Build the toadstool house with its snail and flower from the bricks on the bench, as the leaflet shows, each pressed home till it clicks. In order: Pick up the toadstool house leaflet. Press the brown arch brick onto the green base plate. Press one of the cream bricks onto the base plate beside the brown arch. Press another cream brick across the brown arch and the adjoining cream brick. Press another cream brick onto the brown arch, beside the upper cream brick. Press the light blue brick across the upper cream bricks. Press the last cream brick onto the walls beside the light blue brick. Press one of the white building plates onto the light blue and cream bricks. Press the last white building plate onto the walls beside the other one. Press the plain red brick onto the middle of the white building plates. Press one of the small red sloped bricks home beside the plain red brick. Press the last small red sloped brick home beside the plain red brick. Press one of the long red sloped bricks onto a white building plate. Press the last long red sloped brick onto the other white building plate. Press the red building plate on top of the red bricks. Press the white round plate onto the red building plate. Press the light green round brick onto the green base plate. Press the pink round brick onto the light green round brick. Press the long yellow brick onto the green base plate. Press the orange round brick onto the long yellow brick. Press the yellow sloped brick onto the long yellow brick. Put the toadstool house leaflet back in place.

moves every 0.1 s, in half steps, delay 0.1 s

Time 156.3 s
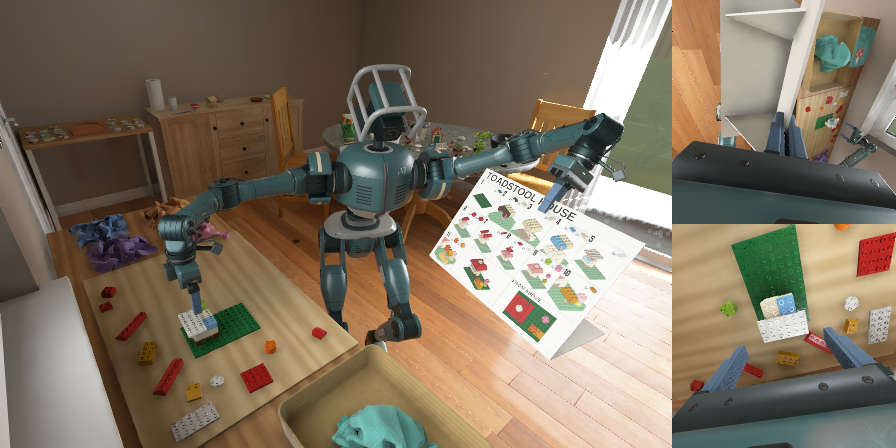C530 R411669432499600499560500420106e417628506 L627602446455587479421450464003e648588525

B528480561
B529479565
B528479564
B525482556
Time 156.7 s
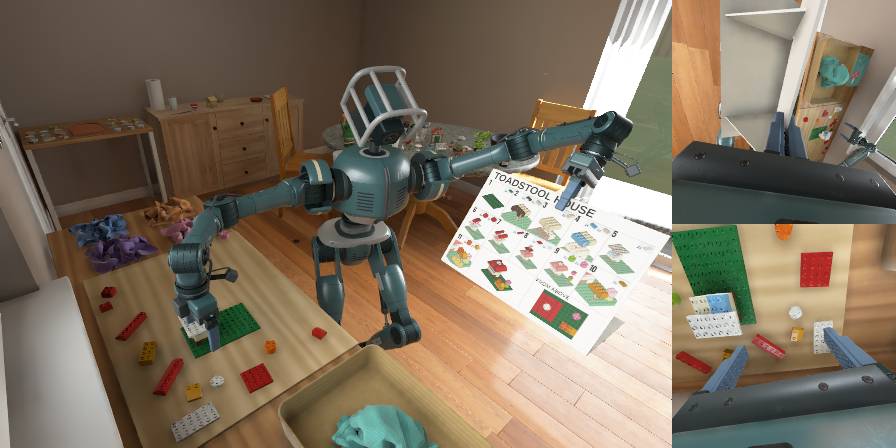C530 R430670400499600499573500431106e423628475 L640603450459587472429450451003e648588532

B519487542
B511492524
hold
hold
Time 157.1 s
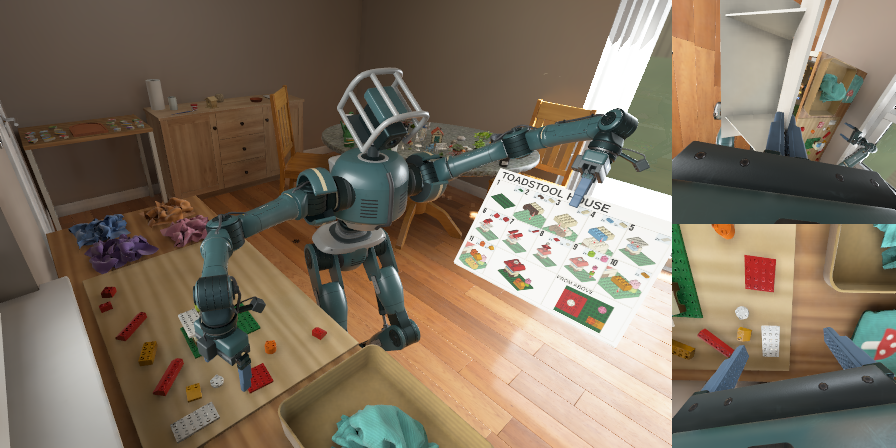C530 R448670378499600500581501441106e432628451 L651603455463587466436450442003e648588537

hold
hold
hold
hold
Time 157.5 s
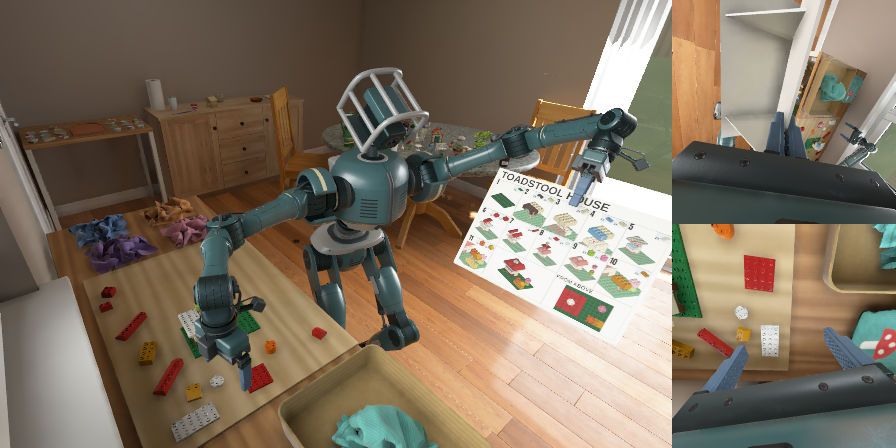C530 R448670379499600499581500441106e432628451 L650603455463587467435450442003e648588537

R494506500500490500500
R488512498500480500500
R478522497500466500500
R470528495500452500500
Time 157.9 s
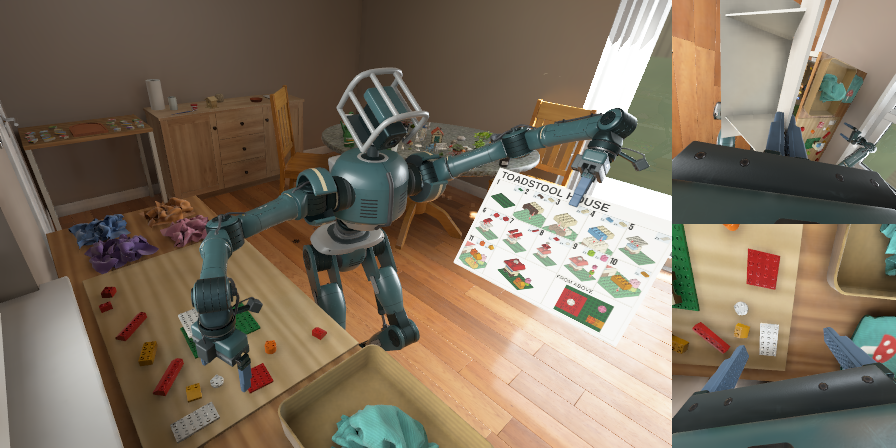C530 R446671378499600499586500449106e432628452 L650603455463587467435450442003e648588537

R462536495500440500500
R460540495500434498500
R458540493500432498500
R458540493500432500500
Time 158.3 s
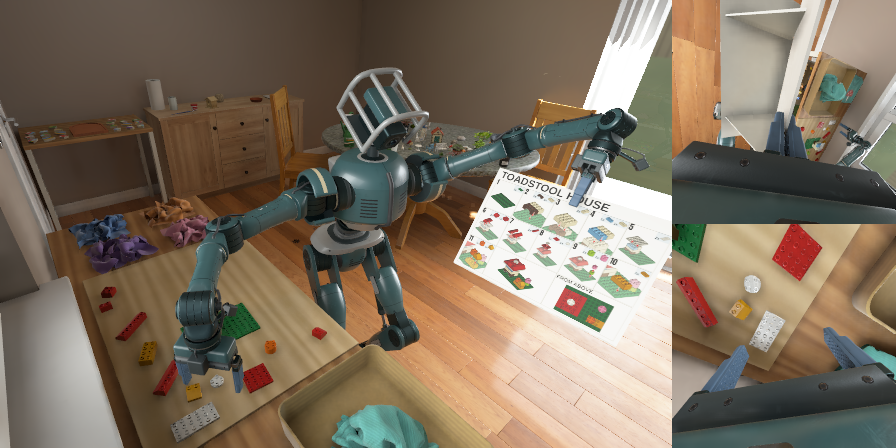C530 R438679377500600500600500491106e431630452 L650603455463587467436450442003e648588537

R458542495500430500500
R460542495500432500500
R464542493500438500500
R470540493500448500500
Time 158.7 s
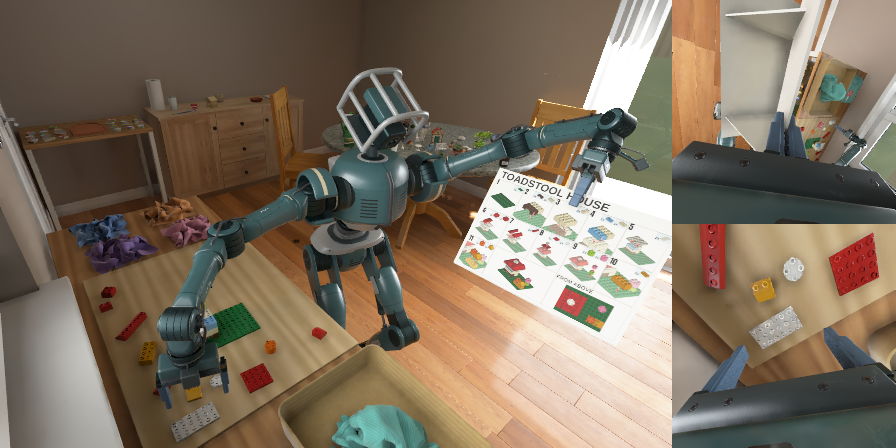C530 R430688376500600500592499539106e432632451 L650603455463587466436450442003e648588537

R478536497498462500500
R486530498498476500500
R492522500500488502500
R498514498
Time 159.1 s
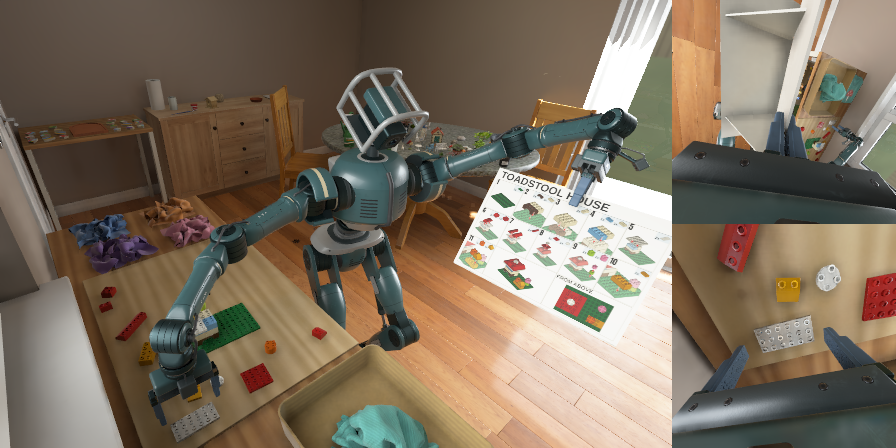C530 R425696375500600500579500561106e434635450 L650603455463587466436450442003e648588537

R500508500
hold
hold
R498500500
hold
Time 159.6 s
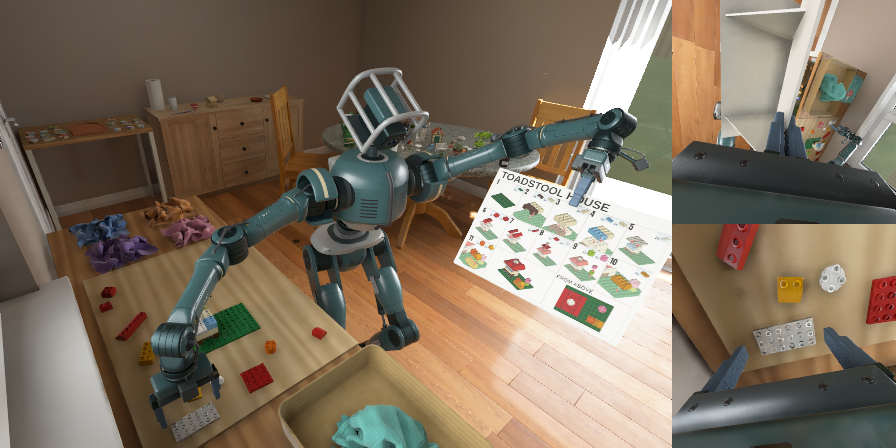C530 R425697375500600500579500561106e434636449 L650603455463587467436450442003e648588537

hold
hold
R502512502
R502526502500498500500
R500532500
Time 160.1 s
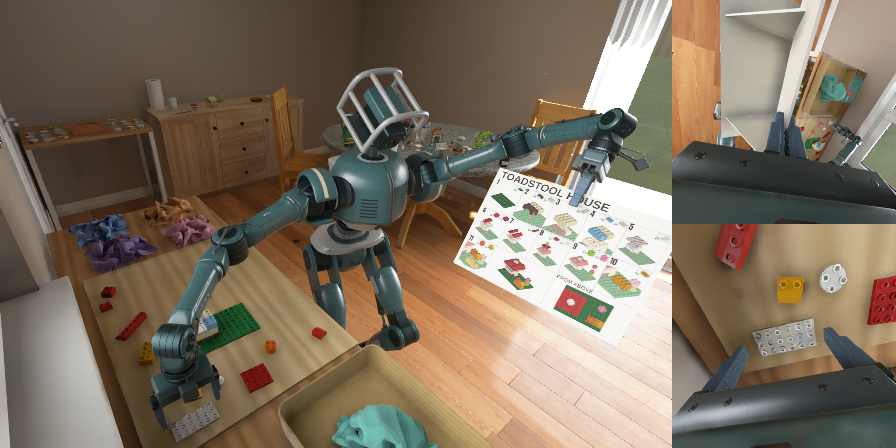C530 R426698375500600500579500561106e434636449 L650603455463587466436450442003e648588537

R500530500500498500492
R500520500
R500512500
hold
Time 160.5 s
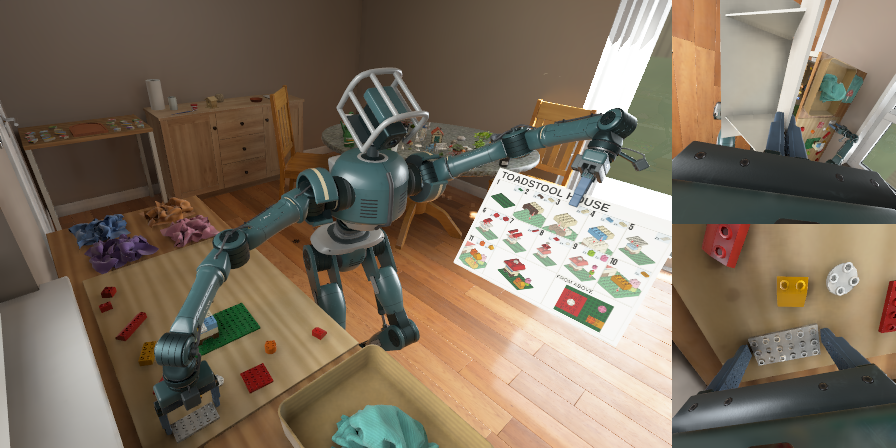C530 R425704375500600500578500562098e435638449 L650603455463587467436450442003e648588537

hold
R500500500500500500480
hold
hold
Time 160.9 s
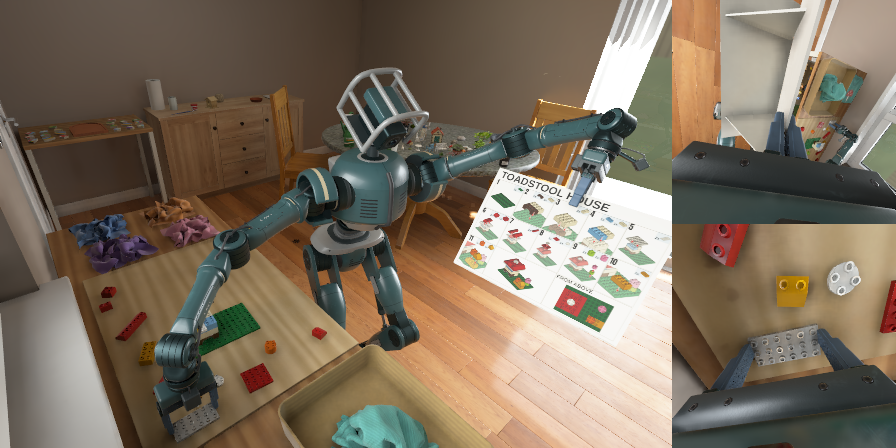C530 R426704375500600500578500562089e436638449 L650603455463587467436450442003e648588537

hold
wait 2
R500482500
R500462504500498500500
R495442522500486498500
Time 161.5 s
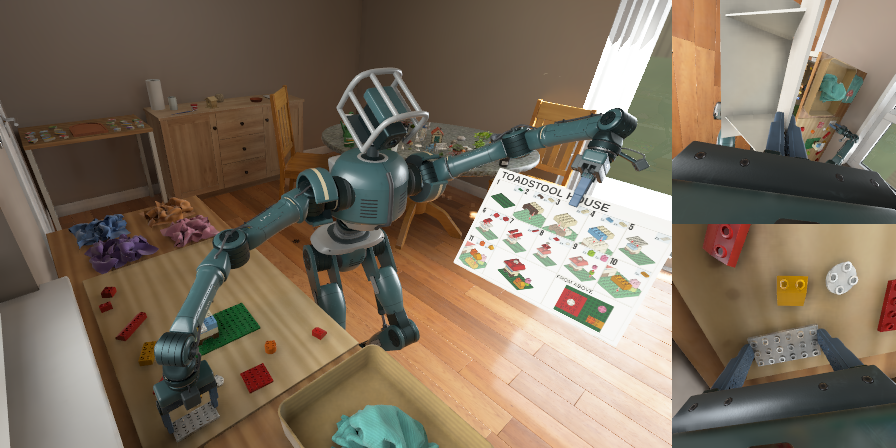C530 R426700375500600500578500563089e434637450 L650603455463587467436450442003e648588537

R493436544500472500500
R488444568500456500500
R488460584500444498500
R486472592502438498500
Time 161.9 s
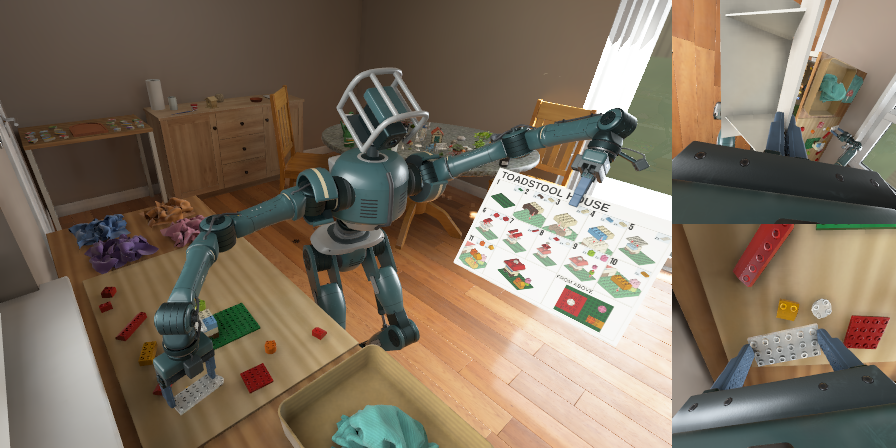C530 R424690386499600500561501579089e425633459 L650603455463587467436450442003e648588537

R486480594502436500500
R486482594502436500500
R486482594502436498500e462480587
R486482594502436498500e468488591
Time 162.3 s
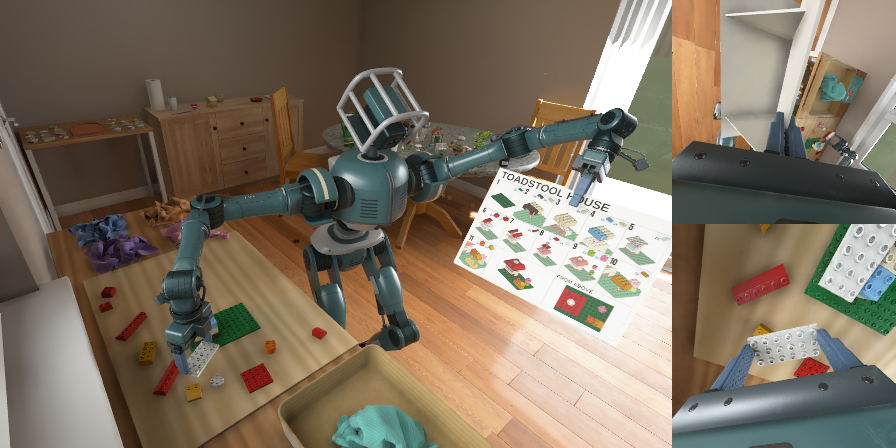C530 R421685405499600500519501598089e413627478 L650603455463587467436450442003e648588537

R486482594500436498500
R486482594500436500500
R486484592502438500500
R486490584502442500500
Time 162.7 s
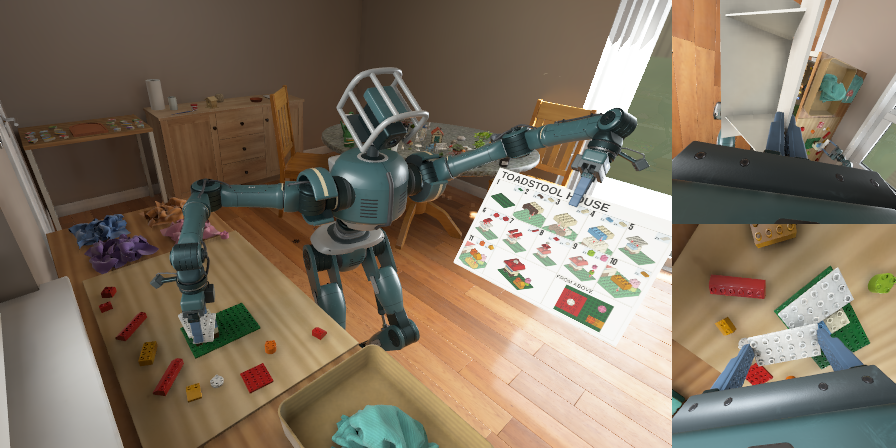C530 R418681425499600499473501596089e407624497 L650603455463587467435450442003e648588537

R488496574502450498500
R491504554502464500500
R495510534500476500500e501504532
R498514516500488500500
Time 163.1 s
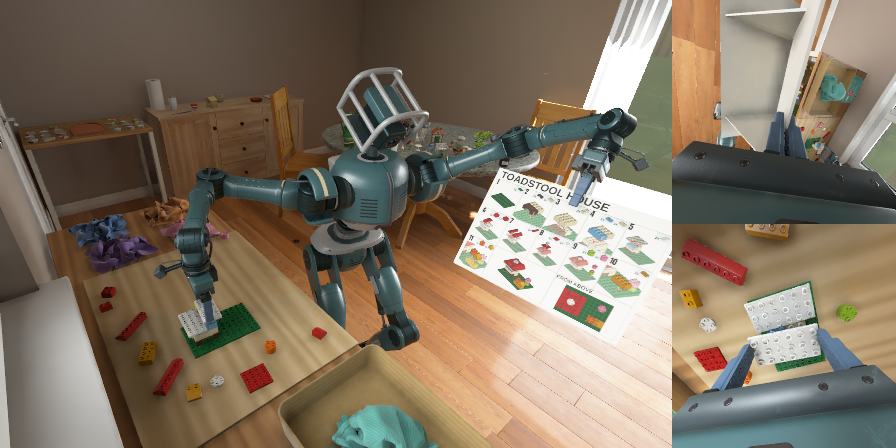C530 R416681439500600500442500582089e406622514 L650603455463587466436450442003e648588537

R498512506
R500508500
R500504500
R500502500
